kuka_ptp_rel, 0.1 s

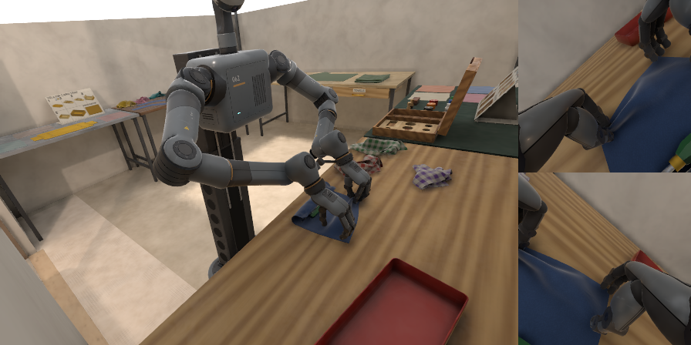R joints 45 57 -85 116 12 -62 93, 504 -114 832, -1 1 -100, 100 2 -1, 52, tips 17 12 123, 27 81 125, 6 81 125, -16 81 121. L joints 31 48 -73 111 6 -61 78, 500 74 817, 1 -1 -100, -99 15 -2, 0, tips 16 -35 124, 24 -49 125, 6 -49 125, -13 -47 121. Torso joints 707. Base. Camera 749 -716 1379, -58 66 -47, 78 61 -11

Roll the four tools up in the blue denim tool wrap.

R: PTP_REL {A1 0.23, A2 -0.33, A3 0.23, A4 -0.73, A5 0.65, A6 0.41, A7 -0.41}
R: GRIP(52.0)
